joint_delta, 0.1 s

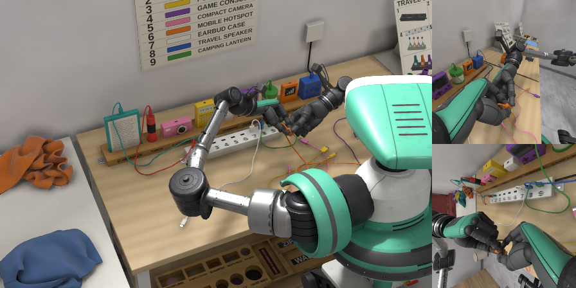R joints 66 42 -58 95 120 -64 67, 474 10 162, -57 82 0, 55 38 -74, 4, tips 14 33 124, 16 60 126, 7 45 63, -10 43 56, -22 42 51. L joints 83 44 -69 93 122 -65 4, 476 22 170, -57 -42 -70, -62 78 4, 0, tips 15 -36 124, 17 -56 125, 6 -44 68, -9 -40 61, -21 -40 55. Torso joints 198. Base. Camera -653 768 1324, 67 -31 -67, -41 -91 1

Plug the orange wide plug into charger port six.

R500500500499500500500504t501495500i500506500m499499509r500498507l501498507 L500500500501500500500500t501491497i501510497m500500498r500500498l500500498
